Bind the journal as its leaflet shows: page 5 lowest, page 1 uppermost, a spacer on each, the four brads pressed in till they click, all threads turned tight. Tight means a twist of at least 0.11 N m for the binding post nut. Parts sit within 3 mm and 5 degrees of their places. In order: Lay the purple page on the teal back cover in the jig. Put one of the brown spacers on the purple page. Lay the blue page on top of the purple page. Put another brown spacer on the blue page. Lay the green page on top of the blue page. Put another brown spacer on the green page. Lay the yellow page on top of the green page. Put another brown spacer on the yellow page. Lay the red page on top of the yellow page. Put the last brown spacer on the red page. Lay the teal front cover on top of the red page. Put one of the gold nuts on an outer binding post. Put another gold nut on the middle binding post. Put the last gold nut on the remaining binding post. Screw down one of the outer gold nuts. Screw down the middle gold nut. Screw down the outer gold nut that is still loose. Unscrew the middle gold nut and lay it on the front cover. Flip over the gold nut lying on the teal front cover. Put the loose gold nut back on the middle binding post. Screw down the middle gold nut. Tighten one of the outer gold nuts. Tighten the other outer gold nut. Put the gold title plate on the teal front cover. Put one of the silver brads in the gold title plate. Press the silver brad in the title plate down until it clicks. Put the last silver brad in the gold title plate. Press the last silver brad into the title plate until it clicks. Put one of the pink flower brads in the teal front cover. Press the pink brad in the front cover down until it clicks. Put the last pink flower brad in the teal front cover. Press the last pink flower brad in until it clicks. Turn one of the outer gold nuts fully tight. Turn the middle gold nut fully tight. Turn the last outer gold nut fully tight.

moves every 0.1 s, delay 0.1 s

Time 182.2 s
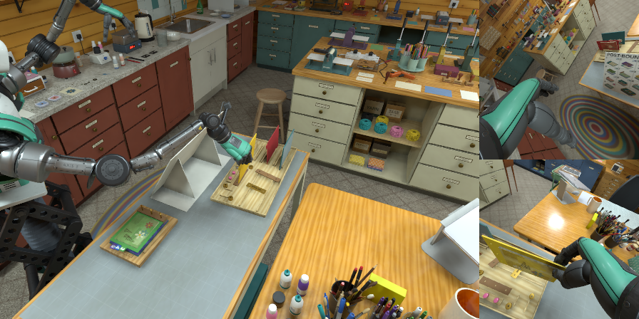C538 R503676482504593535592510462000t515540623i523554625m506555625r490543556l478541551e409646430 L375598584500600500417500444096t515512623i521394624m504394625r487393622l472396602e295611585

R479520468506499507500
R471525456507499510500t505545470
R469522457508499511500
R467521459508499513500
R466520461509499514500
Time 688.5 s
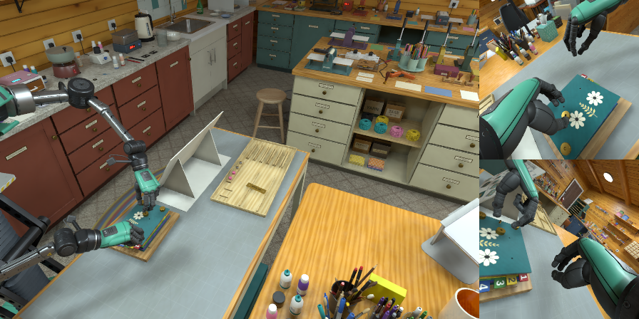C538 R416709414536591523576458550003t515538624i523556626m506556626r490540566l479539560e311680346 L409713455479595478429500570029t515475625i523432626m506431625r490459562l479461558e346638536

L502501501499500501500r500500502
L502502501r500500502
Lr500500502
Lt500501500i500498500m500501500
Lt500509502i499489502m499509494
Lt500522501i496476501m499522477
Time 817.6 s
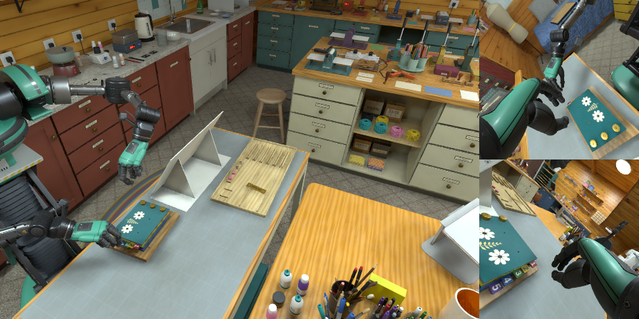C538 R398710412542590504590457509004t515537624i523556626m506556626r490540566l479539560e277686394 L410674450501600500552500585028t515475624i524432625m506431625r490460566l478461559e387638541

B488553409
B490555407
B489554408
B487551411
B486550413
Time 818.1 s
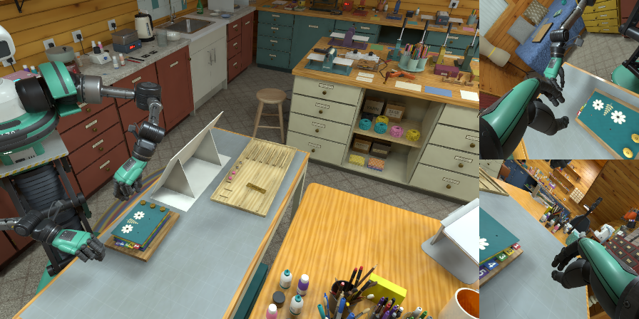C538 R388711401541591492589458480004t515537624i523556626m506556626r490540566l479539560e264687424 L411675433500600501576500565028t515475624i524432625m506431625r490460566l478461559e416637532

B487548416
B489546420
B490544424
B490542429
B490539434
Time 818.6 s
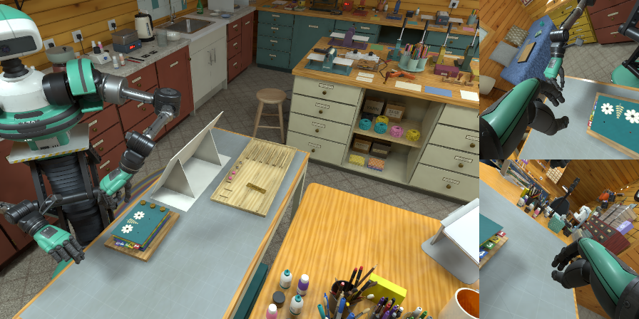C538 R373711397537591480579458456004t515537624i523556626m506556626r490540566l479539560e262687454 L405674422500600500591500541028t515475624i524432625m506431625r490460566l478461559e439637515

B489536441
B490532447
B492526454
B495521461
B496516470
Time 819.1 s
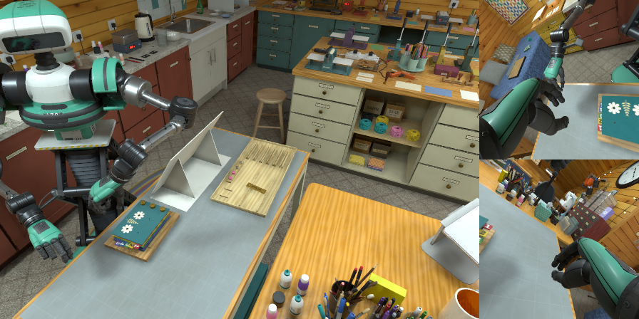C538 R365710398532591472569458441004t515537624i523556626m506556626r490540566l479539560e264686475 L401674416500600500598500521028t515475624i524432625m506431625r490460566l478461559e450638495

B497512478
B498507487
hold
hold
hold
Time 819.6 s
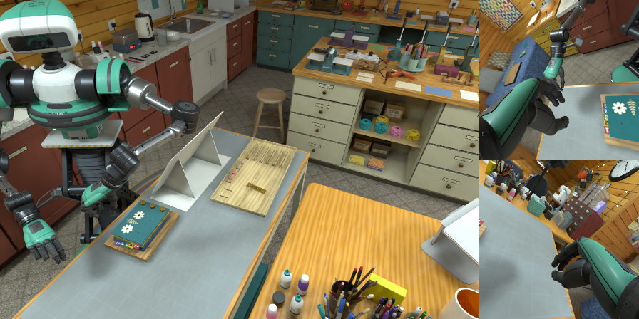C538 R361710398530591470565458437004t515537624i523556626m506556626r490540566l479539560e266686481 L398674413500600500599500514028t515475624i524432625m506431625r490460566l478461559e453638489

hold
hold
hold
hold
hold
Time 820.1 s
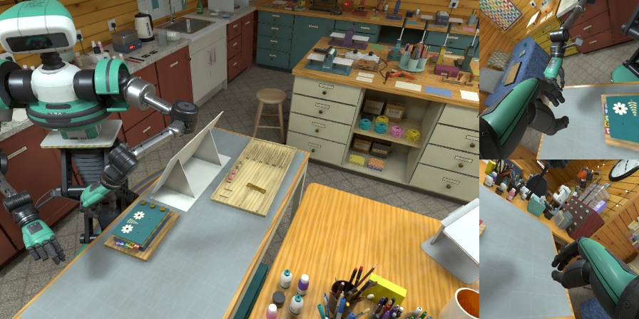C538 R360710397530591470565458437004t515537624i523556626m506556626r490540566l479539560e266686481 L398674413500600500599500514028t515475624i524432625m506431625r490460566l478461559e453638489

hold
Lt500502501i500497501m500501500
Lt500510502i499487503m499510494
Lt500523501i496474501m499521477
Lt500531499i493470498m499521462
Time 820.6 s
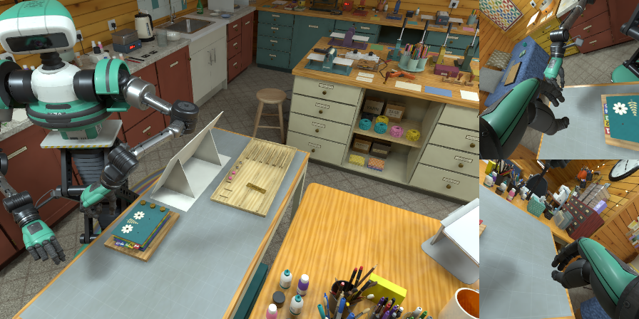C538 R360711397530591470565458437004t515537624i523556626m506556626r490540566l479539560e266686481 L398674413500600500599500514032t515478625i524427627m506434623r490460566l478461559e453638489

Lt500527497i494476496m502514463
Li495488497m501505477
hold
Lm500500495
Li500503501m500499496
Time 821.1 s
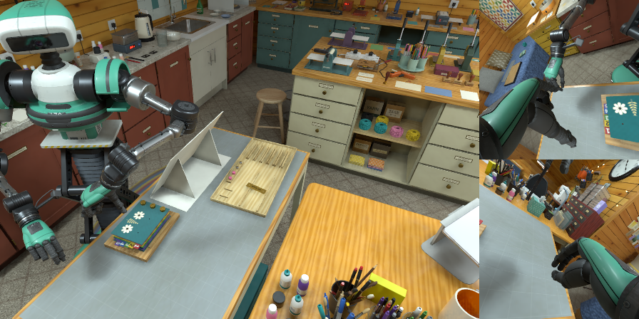C538 R360711397530591470565458437004t515537624i523556626m506556626r490540566l479539560e266686481 L398674413500600500599500514070t515511623i515395624m506457578r490460566l478461559e453638489

L506503504499495499500t500495501i500510501
L515506510498488497500t500489501i500515500
L523509516496482496500t500487501i500514496
L525509518496480497500t500489498i500512488
L525510518495479498500t500490493i501512484
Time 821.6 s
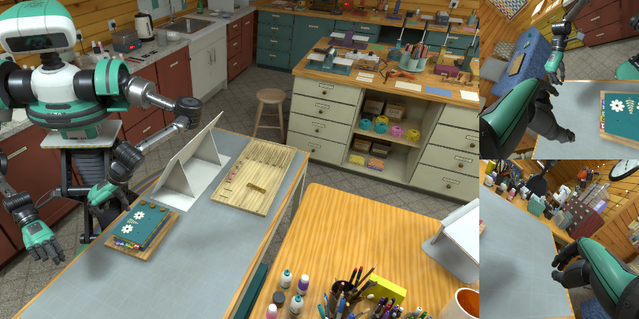C538 R360711397530591470565458436004t515537624i523556626m506556626r490540566l479539560e266686481 L403676416504600498596497528053t515501625i515411624m506456574r490460566l478461559e457636497

L525510517495479498500t501488485i501510488
L525511517496480498500t501490485i501509494
L525510517496480499500t501490489i500503498
L526511518496480500500t500496495i500503499
L526511518495480501500t500497498
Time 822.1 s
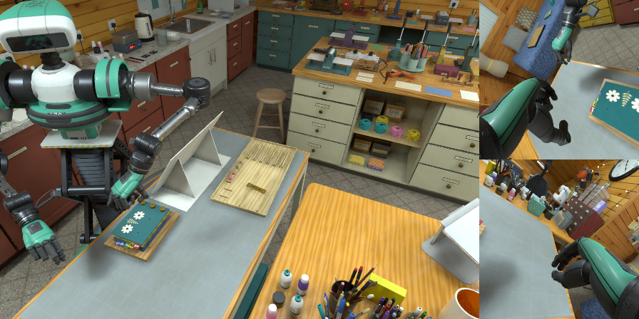C538 R360711397530591470565458437004t515537624i523556626m506556626r490540566l479539560e266686481 L415681424509599493580497560027t516484608i516427608m506456574r490460566l478461559e463626518

L526511518496480501500t500498499i500500501l501500500
L525511518496480501500t500496499i500503499m500500499
L524510517496480502500t500498500i500501500m500500499
L524511518497480503500i500503499
L524510518497479503500t501499501i500499501m500500501e493484525
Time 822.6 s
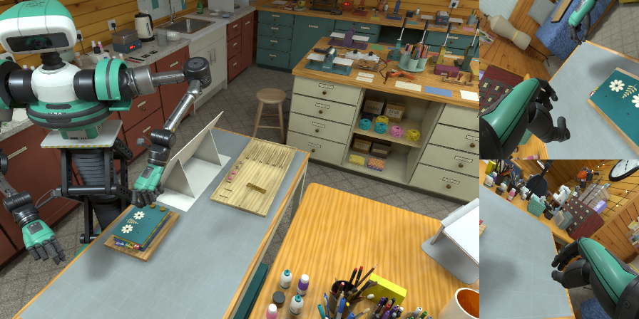C538 R360711397530591470565458437004t515537624i523556626m506556626r490540566l479539560e266686481 L428686433510599489554504584021t516479606i517429607m506456574r490460566l479461559e461614534

L524510518498479503500
L523509517498479503500
L523510517498480504500
L522510517499480504500
L522509517499479504500
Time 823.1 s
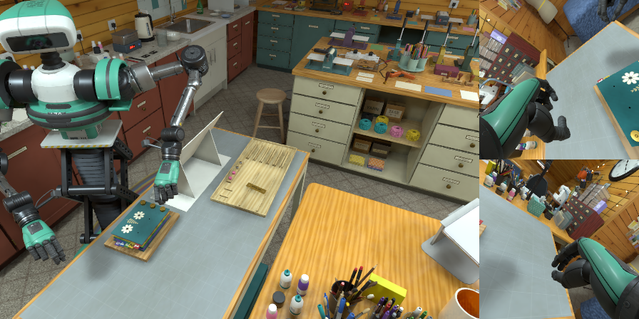C538 R360711397530591470565458437004t515537624i523556626m506556626r490540566l479539560e266686481 L439690442508599488520510597021t517478607i517428608m506456575r490460566l479461559e458608545

L521508517500479504500
L520508518501479504500
L519507518502479503500
L518507517502479503500
L518506516502479503500
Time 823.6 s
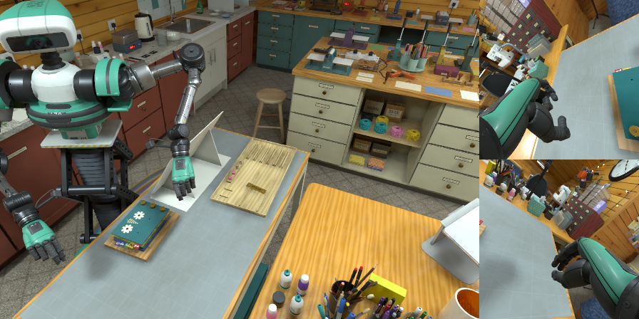C538 R360711397530591470565458437004t515537624i523556626m506556626r490540566l479539560e266686481 L450694451505600492484509598021t517478607i517428608m506456575r490460566l479461559e455610553

L517505516503480504500
L516503517503480503500
L515502516504479503500e496503509
L516504516503479502500
L519507517502479501500
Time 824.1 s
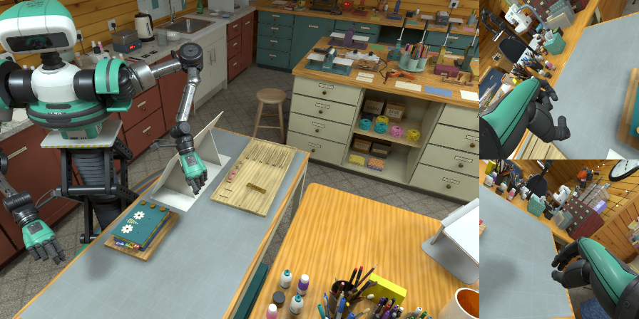C538 R360711397530591470565458437004t515537624i523556626m506556626r490540566l479539560e266686481 L458695460501600497450503586021t517478607i517428608m506456575r490460566l479461559e453611558

L521510518501480500500
L522512518500479500500
L522513518499479500500
L522513518499479500500
L523513518500479500500
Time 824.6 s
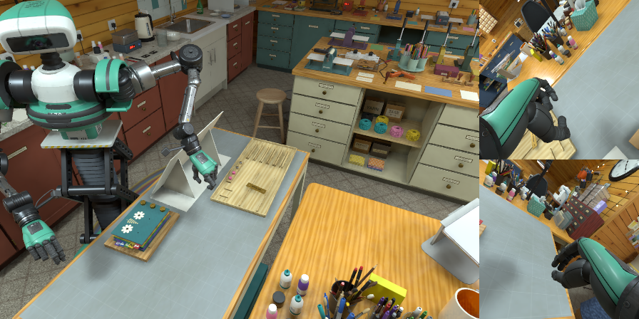C538 R360710397530591470565458437004t515537624i523556626m506556626r490540566l479539560e266686481 L468700468500600499422501563021t517478607i517428608m506456575r490460566l479461559e452613561

L523513518500479500500
L522513518500479500500
L522513518501480500500
L522513518501480501500
L522513518500479501500e502507498
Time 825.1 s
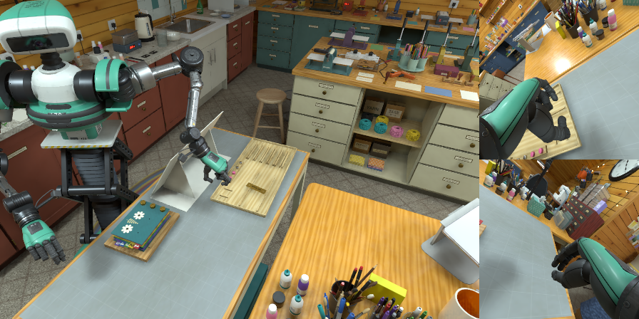C538 R360711397530591470565458437004t515537624i523556626m506556626r490540566l479539560e266686481 L479706478500600499405500531021t517478607i517428608m506456575r490460566l479461559e453615560

L522513518500479501500e502508498
L522513518501479501500
L522514518501479501500
L522514518501479501500
L522513517501479501500
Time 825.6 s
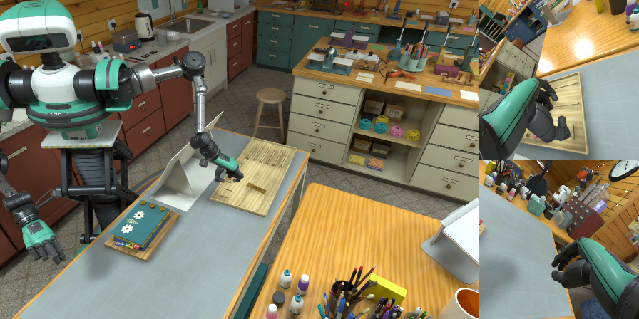C538 R360711397530591470565458437004t515537624i523556626m506556626r490540566l479539560e266686481 L490712487498600500400498495021t517478607i517428608m506456575r490460566l479461559e454619557

L522513518502479501500
L522514517502479500500
L523514517502480500500
L522514517502480501500
L522514517502479501500
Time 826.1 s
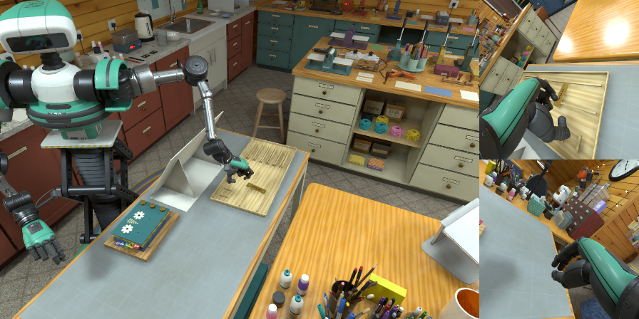C538 R360710397530591470565458437004t515537624i523556626m506556626r490540566l479539560e266686481 L501719496496600502409497460021t517478607i517428608m506456575r490460566l479461559e457621551

L522514516502479501500
L522514516502479500500
L522515515502480500500
L522516515502479500500
L522516515502479500500
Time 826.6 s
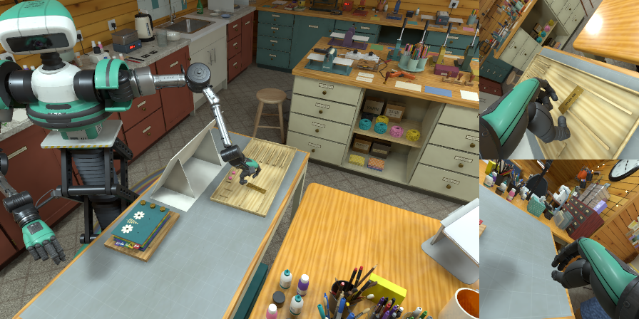C538 R360710397530591470565458437004t515537624i523556626m506556626r490540566l479539560e266686481 L512725504493600503429497430021t517478607i517428608m506456575r490460566l479461559e461625541

L522516515503480500500
L516512511502485500500
L508506505501492500500
hold
hold
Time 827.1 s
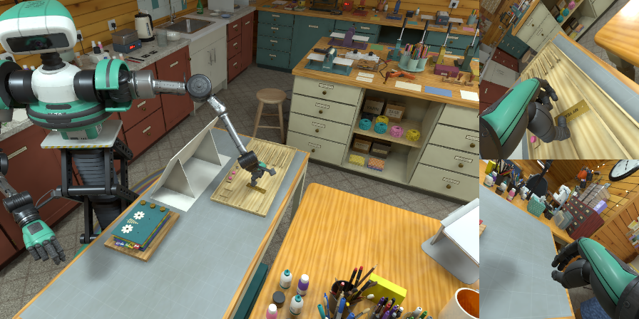C538 R361711397530591470565458436004t515537624i523556626m506556626r490540566l479539560e266686481 L521731510492600504452500412021t517478607i517428608m506456575r490460566l479461559e463629528

hold
hold
hold
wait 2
L498510499
L496519498500501500500
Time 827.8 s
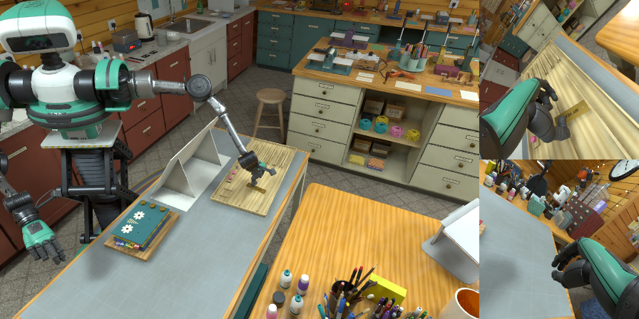C538 R360711397530591470565458437004t515537624i523556626m506556626r490540566l479539560e266686481 L521731510492600504452500412021t517478607i517428608m506456575r490460566l479461559e463629528

L496523497
L498520497501501500500
L499516498
L499513499
L500511501
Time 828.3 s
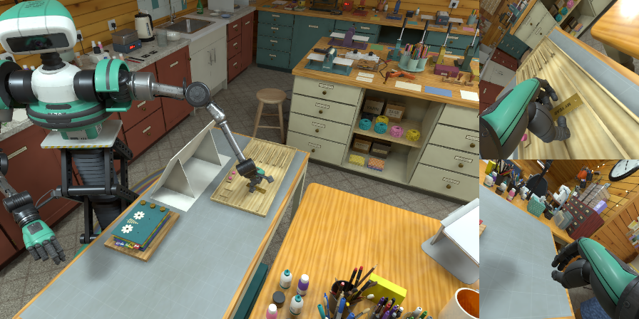C538 R360711397530591470565458437004t515537624i523556626m506556626r490540566l479539560e266686481 L519740509492600505451500413021t517478607i517428608m506456575r490460566l479461559e462632520

L500510500
L501507500
hold
hold
hold
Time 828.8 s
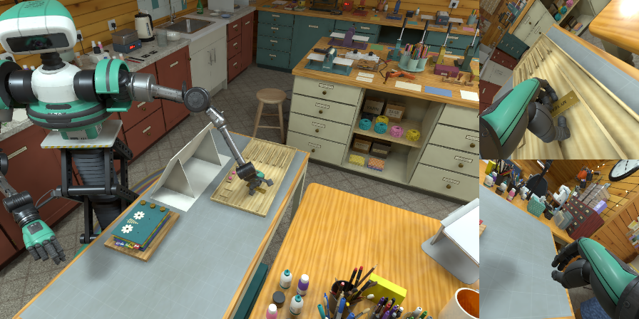C538 R360711397530591470565458437004t515537624i523556626m506556626r490540566l479539560e266686481 L519744509492600505451501413021t517478607i517428608m506456575r490460566l479461559e462635516

L500502501
L499504502
hold
hold
Lt499500500
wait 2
L500501500
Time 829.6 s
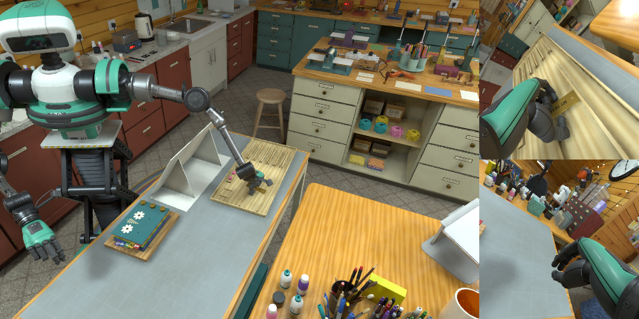C538 R360711397530591470565458437004t515537624i523556626m506556626r490540566l479539560e266686481 L519744510492600505451501413020t517478607i517429608m506456575r490460566l479461559e462635516

Lt500497500i500502500
L501500500t501495500i500505500
hold
Li501505500
Lt500498500i500505500
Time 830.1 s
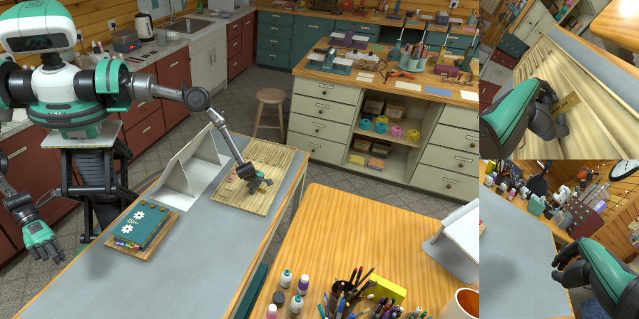C538 R360711397530591470565458437004t515537624i523556626m506556626r490540566l479539560e266686481 L519743510492600505451501413014t517473607i517433608m506456575r490460566l479461559e462634517

L500502500t499502499i500501499
L500502500t500500498i501502498m500500498r500500498l500500499
Lt500498498i500503498m500500497r500500497l500500497
Lt501496499m500500497
Li500503500m500500497r500500497l501499497
Lm500500497r500500497
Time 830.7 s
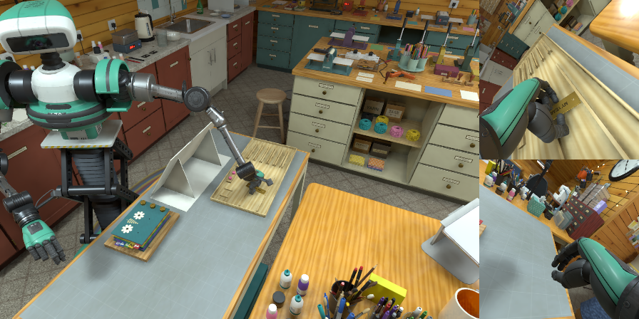C538 R360711397530591470565458437004t515537624i523556626m506556626r490540566l479539560e266686481 L519743510492600505451501413013t517473605i518435607m506456572r490460563l479461557e462634517

Lt500498500m500500497l501499498
Li501504499m500500497r500500497l500500498
Lm500500497l500500498
L500501500
L500498500m500499497r500499499l500499499
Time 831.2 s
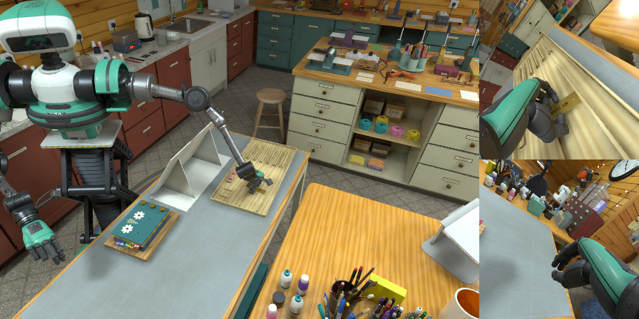C538 R360711397530591470565458437004t515537624i523556626m506556626r490540566l479539560e266686481 L519743510492600505451501413012t517472606i518434608m506456567r490460559l479460553e462634517

L501494501
L501490501
L500483501r500499499
L500475500
L500476500
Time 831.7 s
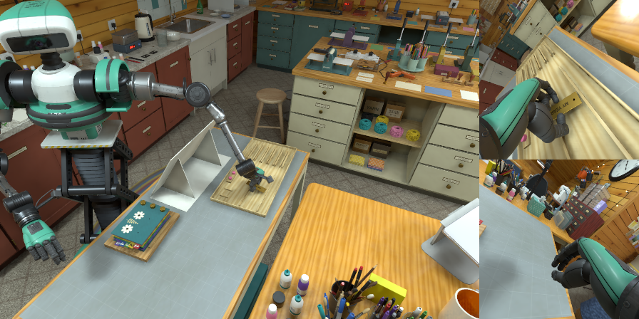C538 R360711397530591470565458437004t515537624i523556626m506556626r490540566l479539560e266686481 L519739510492600505451501413013t517472607i518435608m506455564r490459558l478459552e462632522

L500487500
hold
hold
hold
hold
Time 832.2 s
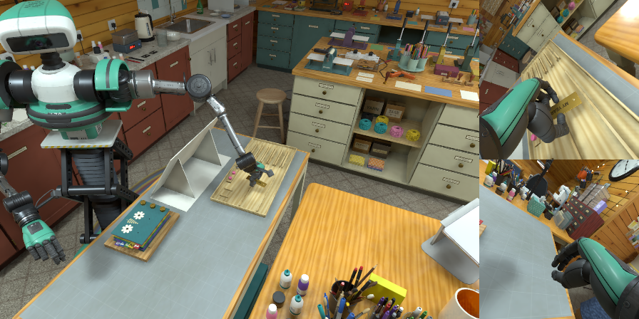C538 R360711397530591470565458437004t515537624i523556626m506556626r490540566l479539560e266686481 L519732510492600505451501413013t517472607i518435608m506455564r490458557l478459552e463629528

L500487500
L500472501
L500463501500499500500
L500466501
L500478500
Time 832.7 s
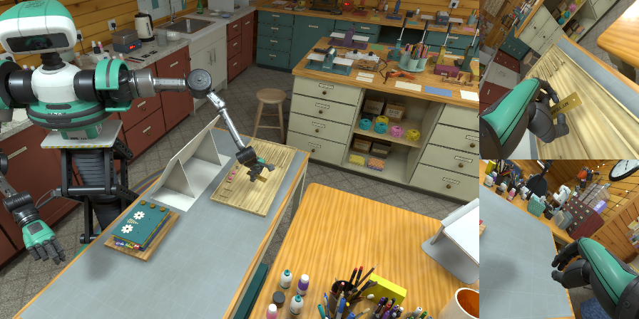C538 R360711397530591470565458437004t515537624i523556626m506556626r490540566l479539560e266686481 L519725510492600505451500413013t517472607i518435608m506455564r490458557l478459552e462626534

hold
L500500500
hold
hold
hold
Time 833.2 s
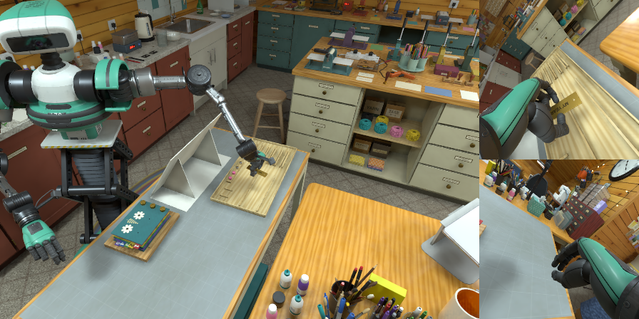C538 R360711397530591470565458437004t515537624i523556626m506556626r490540566l479539560e266686481 L519717510492600505451501413013t517472607i518435608m506455564r490458557l478459552e461625538

hold
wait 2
L490497485499506500500
L481492470499513500500
L476488461499517499500
L476488460499517499500
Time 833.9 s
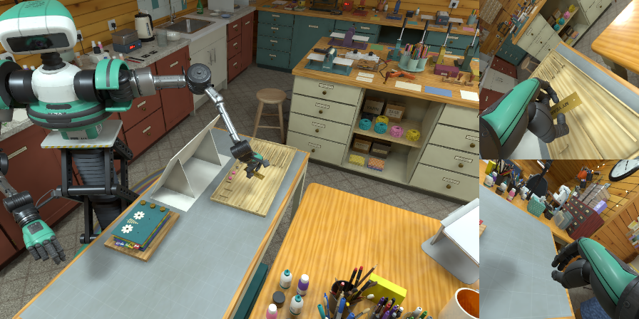C538 R360710397530591470565458437004t515537624i523556626m506556626r490540566l479539560e266686481 L515715503492600505442500419013t517472607i518435608m506455564r490458557l478459552e461624539

L476489460498516499500
L476490460498516500500
L477489461499516500500
L476489461499517500500e501503496
L476489461499517499500
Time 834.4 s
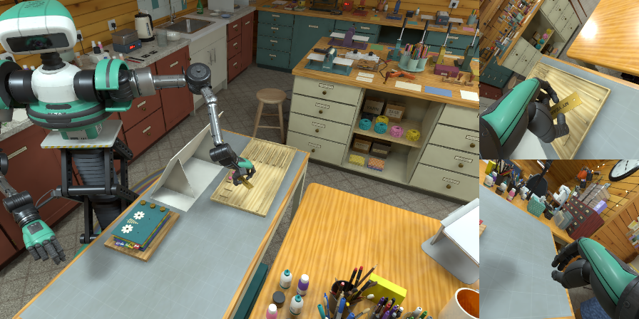C538 R360711397530591470565458437004t515537624i523556626m506556626r490540566l479539560e266686481 L503709483495600505421499439013t517472607i518435608m506455564r490458557l478459552e461623538

L476489461498517499500
L476489461498516500500
L476489462499516500500
L476489461499517500500
L476489461499517499500
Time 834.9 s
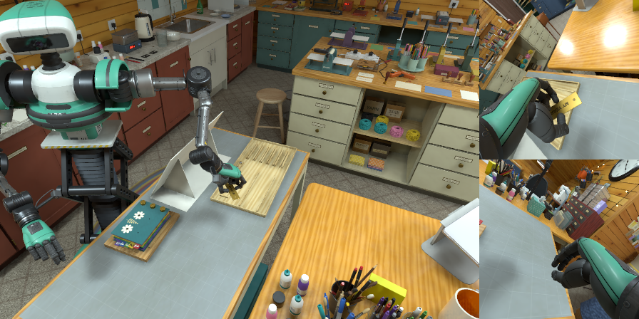C538 R360710397530591470565458437004t515537624i523556626m506556626r490540566l479539560e266687481 L492703463498600504407499464013t517472607i518435608m506455564r490458557l478459552e462625533

L476489461498516499500
L476488462498516500500
L476488461498517500500
L477489461499517500500
L476489461499516499500
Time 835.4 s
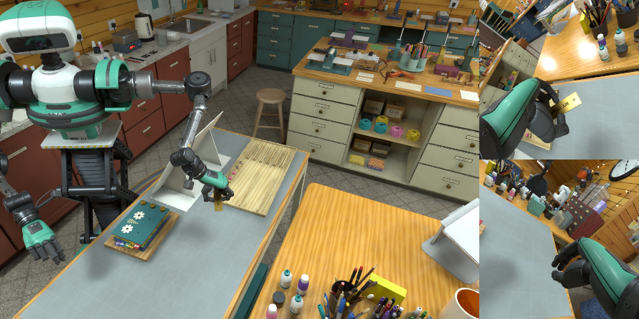C538 R360711397530591470565458437004t515537624i523556626m506556626r490540566l479539560e266687481 L480696443499600501400499493013t517472607i518435608m506455564r490458557l478459552e463626524

L478490464499518499500
L486493477499529500500
L495498491500540500500
L501500501500547500500
Re500499500 L501501503500549500500e499495540
